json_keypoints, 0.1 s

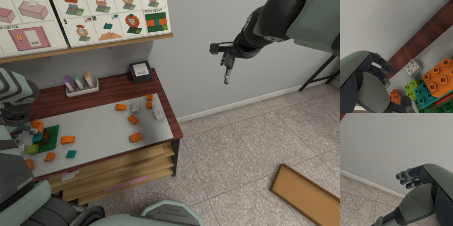R 549 -116 1104, 0 0 -100, 100 0 0, 81, tips 13 -10 103, 18 89 104, 3 90 105, -11 90 102. L 315 611 894, 1 2 -100, 56 -83 -1, 28, tips 13 -11 91, 13 -68 92, 5 -36 59, -8 -34 53. Base. Camera 128 11 1398, 60 8 -79, 14 -99 0
{"right": {"points": [549.4, -116.3, 1224.5, 498.9, -116.3, 1104.5, 599.5, -116.3, 1104.4], "thumb": [12.5, -10.3, 103.3], "index": [17.8, 89.0, 104.3], "middle": [3.3, 89.6, 105.3], "ring": [-10.6, 89.9, 102.2]}, "left": {"points": [314.5, 608.4, 1013.9, 328.9, 590.7, 893.6, 301.8, 630.8, 894.2], "thumb": [12.6, -11.0, 90.8], "index": [13.0, -67.6, 91.7], "middle": [5.3, -36.5, 59.3], "ring": [-8.2, -34.1, 53.4]}, "base": [0.0, 0.0, 0.000]}

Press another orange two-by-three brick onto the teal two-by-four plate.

{"right": {"points": [549.9, -115.1, 1224.1, 499.3, -115.3, 1104.2, 599.9, -115.3, 1104.0]}, "left": {"points": [273.7, 605.8, 993.7, 288.5, 588.7, 873.4, 256.1, 624.6, 874.1], "thumb": [12.1, -11.1, 90.7], "index": [12.8, -68.2, 91.6], "middle": [5.3, -36.6, 61.5], "ring": [-8.2, -34.1, 55.4]}}
